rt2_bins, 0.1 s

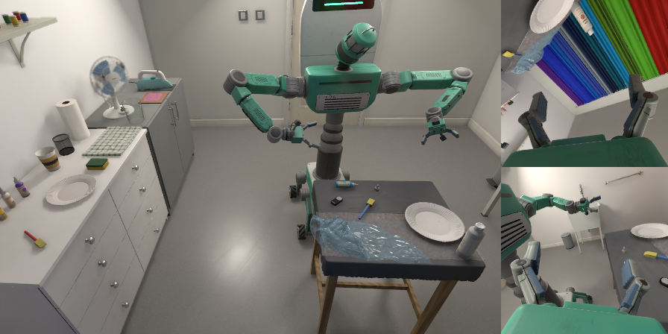R 398 -192 231, -1 100 -7, 90 -2 -44, 116. L 505 349 235, 94 -34 -7, 33 84 43, 116. Base. Camera 1677 -527 1009, -80 -1 -60, 3 100 -4

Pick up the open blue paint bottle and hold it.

0 128 128 128 128 128 128 0 128 128 128 128 128 128 0 128 128 128
